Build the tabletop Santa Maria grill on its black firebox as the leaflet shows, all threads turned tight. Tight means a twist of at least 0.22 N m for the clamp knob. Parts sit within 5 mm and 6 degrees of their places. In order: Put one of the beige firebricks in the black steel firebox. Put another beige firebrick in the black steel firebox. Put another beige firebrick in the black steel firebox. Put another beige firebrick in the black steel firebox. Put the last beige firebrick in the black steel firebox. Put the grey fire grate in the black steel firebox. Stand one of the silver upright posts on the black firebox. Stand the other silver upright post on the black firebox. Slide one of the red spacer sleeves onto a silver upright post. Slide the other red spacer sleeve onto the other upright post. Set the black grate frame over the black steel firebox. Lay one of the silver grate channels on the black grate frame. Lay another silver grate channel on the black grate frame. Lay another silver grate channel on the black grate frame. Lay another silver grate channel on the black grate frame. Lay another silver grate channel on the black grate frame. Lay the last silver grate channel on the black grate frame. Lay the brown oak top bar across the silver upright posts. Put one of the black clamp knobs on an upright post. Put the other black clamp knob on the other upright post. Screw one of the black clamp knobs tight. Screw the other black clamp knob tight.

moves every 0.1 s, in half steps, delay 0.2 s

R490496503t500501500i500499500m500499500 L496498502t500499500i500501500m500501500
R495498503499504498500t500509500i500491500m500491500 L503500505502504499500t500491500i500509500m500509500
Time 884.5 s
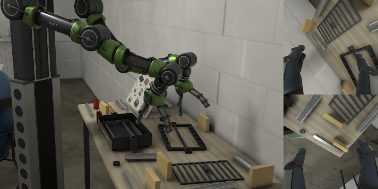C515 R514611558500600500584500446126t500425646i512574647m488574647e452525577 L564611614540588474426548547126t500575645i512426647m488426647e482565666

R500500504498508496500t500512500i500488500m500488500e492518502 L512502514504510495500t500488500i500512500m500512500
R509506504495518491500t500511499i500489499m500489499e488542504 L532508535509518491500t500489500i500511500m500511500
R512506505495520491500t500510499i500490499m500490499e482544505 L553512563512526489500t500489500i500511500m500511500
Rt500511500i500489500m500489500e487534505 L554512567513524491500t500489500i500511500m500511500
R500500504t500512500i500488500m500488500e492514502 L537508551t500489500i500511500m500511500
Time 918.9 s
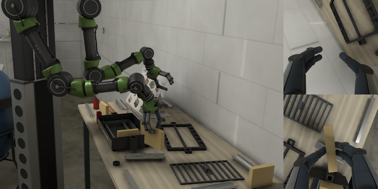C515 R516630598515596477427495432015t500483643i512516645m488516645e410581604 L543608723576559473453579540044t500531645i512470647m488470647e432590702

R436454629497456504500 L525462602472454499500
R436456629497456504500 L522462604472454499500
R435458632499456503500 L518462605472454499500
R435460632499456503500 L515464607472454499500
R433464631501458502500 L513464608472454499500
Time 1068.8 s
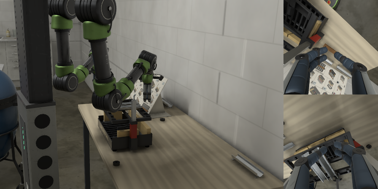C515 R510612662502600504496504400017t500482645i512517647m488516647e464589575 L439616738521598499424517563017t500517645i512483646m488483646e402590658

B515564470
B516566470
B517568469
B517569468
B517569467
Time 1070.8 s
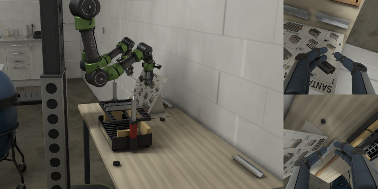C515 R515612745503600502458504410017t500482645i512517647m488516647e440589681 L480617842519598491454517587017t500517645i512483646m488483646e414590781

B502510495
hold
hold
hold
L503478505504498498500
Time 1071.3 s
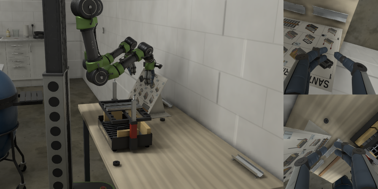C515 R517612749503600502455503411017t500482645i512517647m488516647e439589688 L484617848519598490456517588017t500517645i512483646m488483646e417590789

L512460519504496495500
L530432536509492491500
L548414550513490486500
L570412561517486480500
L587422565518484477500
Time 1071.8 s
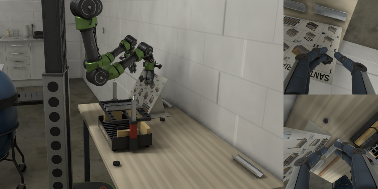C515 R516612749503600503455504411017t500482645i512517647m488516647e439589688 L485612850521598493455516588017t500517645i512483646m488483646e419590790

L605442565518482473500
L620462562514480470500
L628484553510478468500
L633500544503474467500
L633514531496470466500
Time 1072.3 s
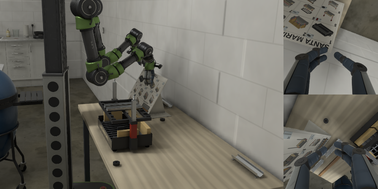C515 R516612749503600503455504411017t500482645i512517647m488516647e439589688 L502599862534594506448514584017t500517645i512483646m488483646e433588800

L628522517490466467500
L615528504484464470500
L600532494480462474500
L582534485477460481500
L570538478472458485500
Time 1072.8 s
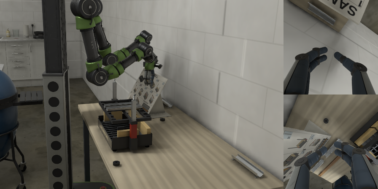C515 R516612749503600503455504411017t500482645i512517647m488516647e439589688 L528601869551585512437528572017t500517645i512483646m488483646e445585807

L557546471472458490500
L550554465472458494500
L542566458472458499500
L538576451471458501500
L532594443473458505500
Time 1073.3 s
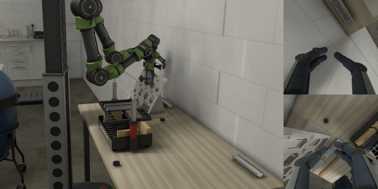C515 R516612749503600503455504411017t500482645i512517647m488516647e439589688 L542609866556582513424545547017t500517645i512483646m488483646e453581809

L530608435474460507500
L523620430475462508500
L517624428478464509500
L508626428480464513500
L499626428479464515500
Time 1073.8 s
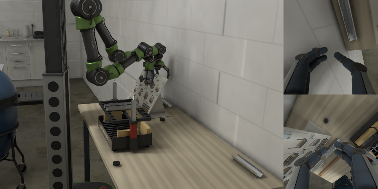C515 R516612749503600503455504411017t500482645i512517647m488516647e439589688 L549628855550585513414548516017t500517645i512483646m488483646e458579808

L487616430478462518500
L477602433479462520500
L469580444481464521500
L466558452483468520500
L471536465488476515500
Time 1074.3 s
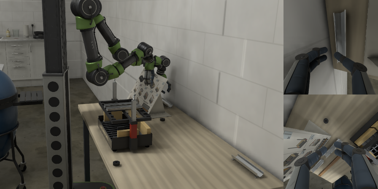C515 R516612749503600503455504411017t500482645i512517647m488516647e439589688 L549651842538592512409539488017t500517645i512483646m488483646e465575807

L477520478490484512500
hold
L493502495497496504500
hold
hold
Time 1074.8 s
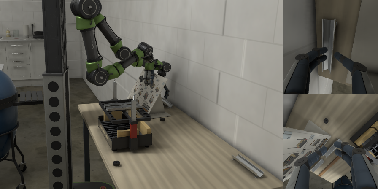C515 R516612749503600503455504411017t500482645i512517647m488516647e439589688 L544660836527596509409528471017t500517645i512483646m488483646e468573808

hold
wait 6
L497506499
L499514498
L499522498500498500500
L501526497
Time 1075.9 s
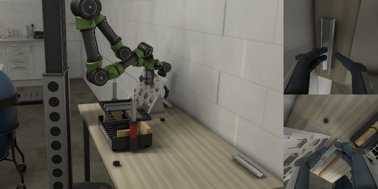C515 R516612749503600503455504411017t500482645i512517647m488516647e439589688 L544660836526596509409528470017t500517645i512483646m488483646e469573808

L504530498t500497499i500502499m500503499
L506530499t500498500i500502500m500502500
L507528501t500493497i500506498m500506498
L504522500t500483492i500514495m500514495
L500514500t500498500i500502500m500502500
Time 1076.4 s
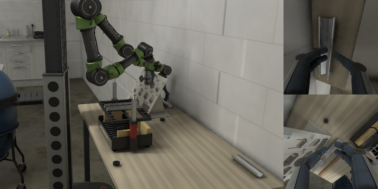C515 R516612749503600503455504411017t500482645i512517647m488516647e439589688 L545666836526596509409527469013t500515645i512485646m488485646e473569809

Lt500494498i500505498m500505498
Lt500510505i500494503m500493503
Lt500503502i500499501m500499501
L496498497t500489495i500509496m500510496
Lt500473485i500521490m500522490
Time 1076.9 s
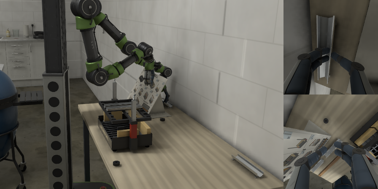C515 R516612749503600503455504411017t500482645i512517647m488516647e439589688 L546669836526596509409527469006t500511644i512489645m488488645e478565811

Lt500473482i500522488m500523488
Lt500476484i500522489
Lt500477485
hold
hold
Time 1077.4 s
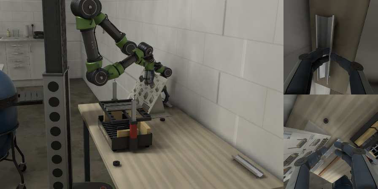C515 R516612749503600503455504411017t500482645i512517647m488516647e439589688 L546669836526596509409527469000t500506641i512492644m488492644e478564811

hold
hold
L496494497
hold
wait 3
R498500487502508499500 L496488497
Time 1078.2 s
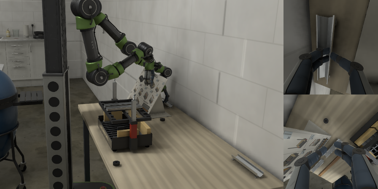C515 R516612749503600503455504411017t500482645i512517647m488516647e439589688 L546669836526596509409527469000t500506641i512492644m488492644e478565811

R499500471504516498500 L497478499
R500504435506526499500 L496458497
R502506398509534500500 L496438502
R507508368512538501500 L491410518504504498500t500478486i500522488m500522488
R510510353512540501500 L489390539509510495500
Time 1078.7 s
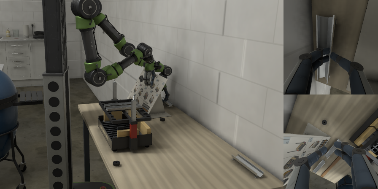C515 R517612744504600504448505415017t500482645i512517647m488516647e437589686 L546666836526596509409527469000t500506641i512492644m488492644e475567810

R517512350513540503500 L483384567515514494500
R522514349513540504500 L479388590519520493500
R524516350514538506500 L473398606521522494500
R525518352515536508500 L469404615522526495500
R524520359514534509500 L463410616526526498500
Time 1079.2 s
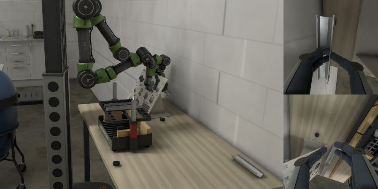C515 R520614717504599512428511432017t500482645i512517647m488516647e426590679 L544646847530595513408532478000t500506641i512492644m488492644e465575809

R522520372513530507500 L458414616526528498500
R517516397510524506500 L452418612527528500500
R513512424508516503500 L447420611526528502500
R507508456505510502500 L439422608526530507500
R502504477 L432422604525530510500
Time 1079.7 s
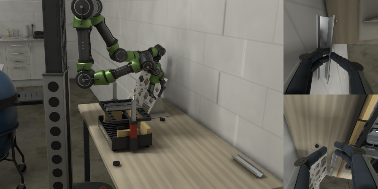C515 R525618693502598521415513449017t500482645i512517647m488516647e425590679 L537630869535591522407536501000t500506641i512492644m488492644e460577813

L423424600524532512500
L412424597525532514500
L400428590523530518500
L390430579519530519500t500478487m500523487
L379434567514528522500
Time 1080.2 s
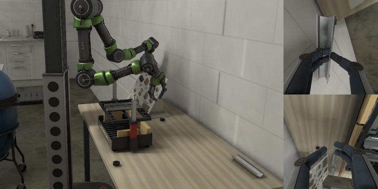C515 R525619689502597523413513452017t500482645i512517647m488516647e426590679 L523615889534589529407527525000t500506641i512492644m488492644e454578817

L370440553508526525500
L360448534502524526500
L355458516497522524500
L354468492489520522500
L356482473483518520500
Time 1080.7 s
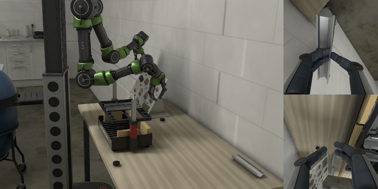C515 R525619689502597522413513452017t500482645i512517647m488516647e426590679 L500604901526592529411512544000t500506642i512493644m488492644e446581818

L363504449477516516500
L378528432473514514500
L403560421473512509500
L430586417474510507500
L456608419477510503500
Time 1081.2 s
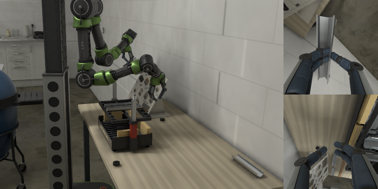C515 R525619689502597522413513452017t500482645i512517647m488516647e426590679 L474604894518597514415508553000t500506642i512493644m488492644e435585814

L474622423479510502500
L485630427479508499500t500478487i500523487
L494632431479508499500
L498626436481508498500
L501614441483508497500
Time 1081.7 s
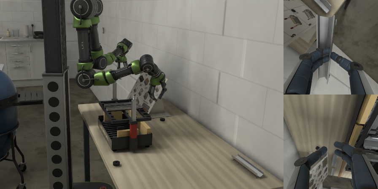C515 R525619689502597522413513452017t500482645i512517647m488516647e426590679 L467626879516599498419514556000t500506642i512493644m488493644e426589801

L500590453487506497500
L500566464490506498500
L501538479
L499518489
hold
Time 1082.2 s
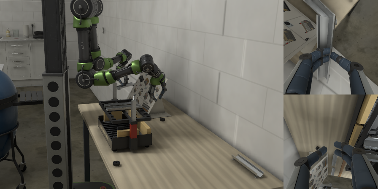C515 R525619689502597522413513452017t500482645i512517647m488516647e426590679 L467645869517598488421521558000t500506642i512493644m488493644e422590795

hold
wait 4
L500498500
L500500500
hold
hold
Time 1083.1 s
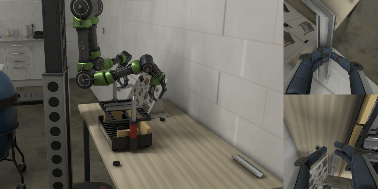C515 R525619689502597522413513452017t500482645i512517647m488516647e426590679 L467647868517598487422521559000t500506642i512493644m488493644e421590795

hold
R499498498 L497496499
R499488498e502490499 L497486499e501490502
R499472498e502474499 L497470499e501472502
R497454499e502456499 L497454499e501456502
R497448499e500446500 L497446499t500479488e501446502
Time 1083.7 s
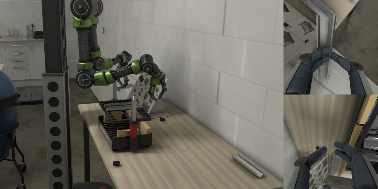C515 R525618689502597522413513452017t500482645i512517647m488516647e426590679 L467646868517598487422521559000t500506642i512493644m488493644e421590795

R497452499e500452500 L497452499e500452500
Re500468500 L499468498e500468500
L499482498
L499492498
hold
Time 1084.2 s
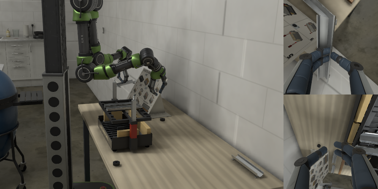C515 R525610689502597522413513452017t500482645i512517647m488516647e426582679 L467638868517598487422521559000t500506642i512493644m488493644e421582795

hold
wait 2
B500496502
B500489507
B500479514
R498500492500500500500 B501469519
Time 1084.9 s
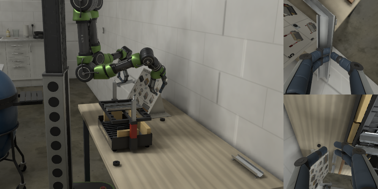C515 R526610689502597522413513452017t500482645i512517647m488516647e427581678 L467638868517598487422521559000t500506642i512493644m488493644e421581795

B501461524
B501453529
B501447533
B502441537
B502437540
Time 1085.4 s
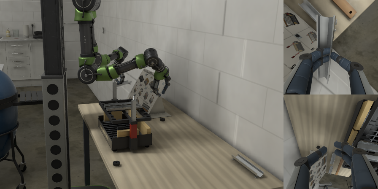C515 R530610681501598522417513446017t500482645i512517647m488516647e432581664 L459638856518598488418521553000t500506642i512493644m488493644e418581779

B502433543
B502430544
B503428545
B503427546
B503428545
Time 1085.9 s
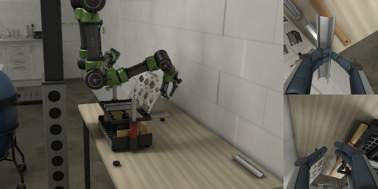C515 R541610668497598522426513434017t500482645i512517647m488516647e446581636 L445638831519598491411521540000t500506642i512493644m488493644e416581749

B502430544
B502434542
B502438540
B502443536
B502449532
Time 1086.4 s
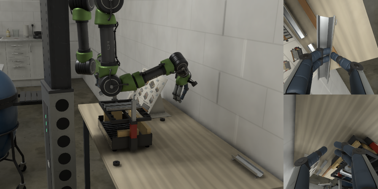C515 R555610654494597521437513423017t500482645i512517647m488516647e467581609 L434638800520598494406521526000t500506642i512493644m488493644e419581715

B501456527
B501464523
B500472517
B500481512
B500490506
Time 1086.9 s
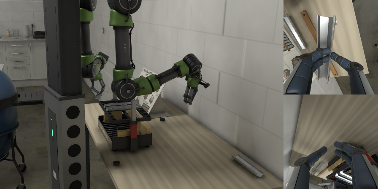C515 R566610647491597521446513417017t500482645i512517647m488516647e483581592 L430638778521598497403521515000t500506642i512493644m488493644e424581692

hold
Lt500479488i500523486m500523487
hold
hold
hold
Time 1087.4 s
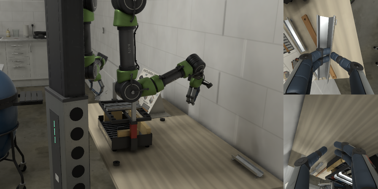C515 R568610646491598520448513416017t500482645i512517647m488516647e487581588 L429638774521598497403521513000t500506642i512493644m488493644e425581687

hold
hold
hold
hold
R501500497 L501498497
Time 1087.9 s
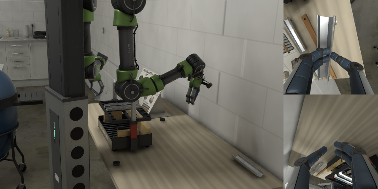C515 R568610646491598520448513416017t500482645i512517647m488516647e487581588 L429638774521598497403521513000t500507642i512493644m488493644e425581687

R513506486499506498500 L518492491503506496500
R532516470499512498500 L542484481506512495500
R558528447497522495500 L576470468509522491500
R578540429495528496500 L604460458511530490500
R591550415495532494500 L624450452510536488500
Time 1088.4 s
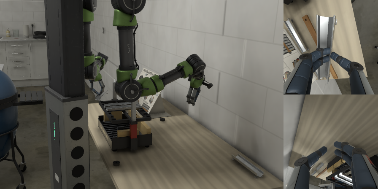C515 R570610645492598520446513417017t500482645i512517647m488516647e487581588 L431637773522598497404522515000t500507642i512493644m488493644e425581686

R596556406493530495500 L633444452508542489500
R594560402493526495500 L635440451505546493500
R592562399494522496500 L635440448504548494500
R589562398494522496500 L633440439502548495500
R589560398494522496500 L627442428499546494500
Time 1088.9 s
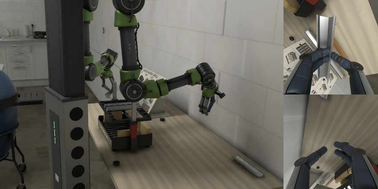C515 R587620630498598518432512428017t500482645i512517647m488516647e492581589 L454629765527596497411526538000t500507642i512493644m488493644e424581680

R588560396492524497500 L616444411496546493500
R589558398490524498500 L604448397494546492500
R589560398489528501500 L587454381492546493500
R589566402487532502500 L571460371490546494500
R584576410487536502500 L552466361488544495500
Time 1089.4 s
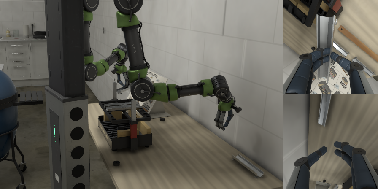C515 R604632610502599514422510438017t500482645i512517647m488516647e503580589 L478618751527596489428528563000t500507642i512493644m488493644e424581680

R577588418486538503500 L531472354487544496500
R561596435486536503500 L504482350487544497500
R545598452486534503500 L480492351489542501500
R526586471488526504500 L447506361496538505500
R511566486492520502500 L421518377500534509500
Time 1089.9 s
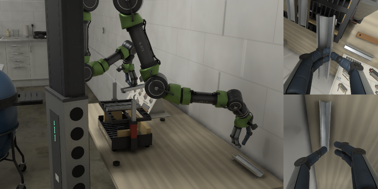C515 R621647593501600506410503457017t500482645i512517647m488516647e519575586 L488612725525594475450534579000t500507642i512493644m488493644e418581675

R503538496 L401526403505528511500
L395528428508524512500
L408524453507516510500
L429518471506512508500
R498500501 L457510486
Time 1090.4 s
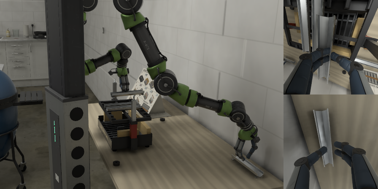C515 R624659589500600501405500469017t500482645i512517647m488516647e527572586 L475615702513595472466531589000t500507642i512493644m488493644e397576667

hold
hold
L495500498
hold
hold
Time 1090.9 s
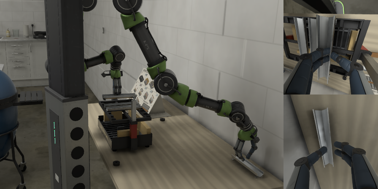C515 R624660590500600500405500469017t500482645i512517647m488516647e527572587 L466617698508596474470528591000t500507642i512493644m488493644e388573665

hold
hold
hold
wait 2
R498498501 L498500501
hold
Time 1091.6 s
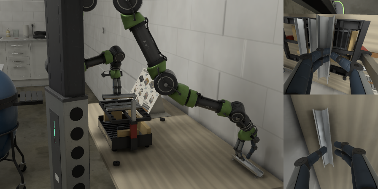C515 R624660589500600500405500469017t500482645i512517647m488516647e527572587 L466618698508596474470528591000t500507642i512493644m488493644e388573665

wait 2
L496504502501498497500
L495510503502498495500
L495526503
L496538500
L496542500t500480489m500523486
L496538500
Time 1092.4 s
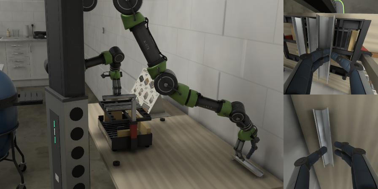C515 R624660590500600500405500469017t500482645i512517647m488516647e527572587 L466619699510596474470528591000t500507642i512493644m488493644e387572664

L498532501
L498526501
hold
L497508499
hold
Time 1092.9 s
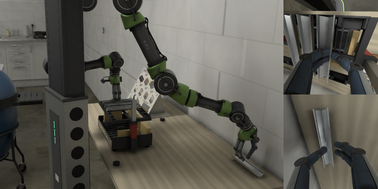C515 R624660590500600500405500469017t500482645i512517647m488516647e527572587 L466627699511596474470528591000t500507642i512493644m488493644e386572664

hold
hold
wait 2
R496508502
R495520503497500499500
R495534503
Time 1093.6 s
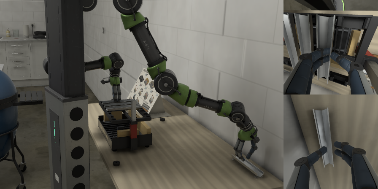C515 R624660590500600500405500469017t500482645i512517647m488516647e527572587 L466627699511596475470528591000t500507642i512493644m488493644e386571664

R495540503t500502500i500498499m500498500
R496538502t500506498i500494498m500495498
R496532500t500502500i500498500m500498500
R497520499t500506498i500495499m500495499
R497510499t500498501i500501501m500502501
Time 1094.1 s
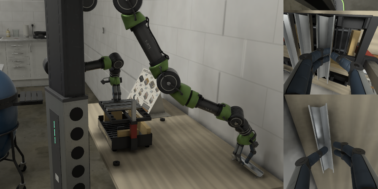C515 R624667590500600499405500469011t500486644i512513646m488514646e530571587 L466627699511596475470528591000t500507642i512493644m488493644e386571664

Rt500498501m500502500
Rt500501502i500497501m500498501 Lt500484492i500518490m500518490
Ri500495500 Lt500495498i500506497m500506497
Rt500505500i500494500m500496500 Lt500501500i500499500m500499500
Rt500506500i500494500m500495500 Lt500502500i500498500m500498500
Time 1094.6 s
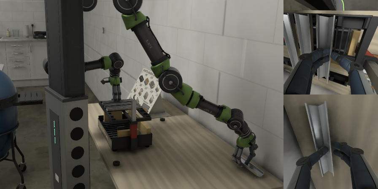C515 R624669590500600499405500469009t500486646i512512647m488513647e532569587 L466627699511596475470528591000t500507642i512493644m488493644e386571664

Rt500506500i500495500m500495500 Lt500502500i500498500m500498500
Rt500500499i500499500m500495500
Rt500507497i500493497m500496498 Lt500501500
hold
Rt500509497i500493497m500496498 L498500501
Rt500508497 Lt500503501i500498501m500498501
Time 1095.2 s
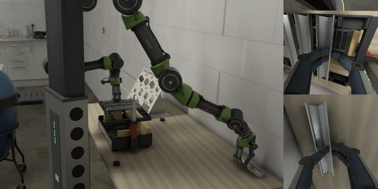C515 R624669590500600499405500469000t500491646i512507647m488508647e532570587 L466628699511596474470528591003t500510643i512490644m488490645e385571664

Lt500505502i500496501m500496501
Lt500505502i500496501m500496501
Li500497502m500497501
Lt500502501i500498501m500498501
hold
R498498501 L497498499
R498488501 L496484502
R498472501 L496468506500498500500
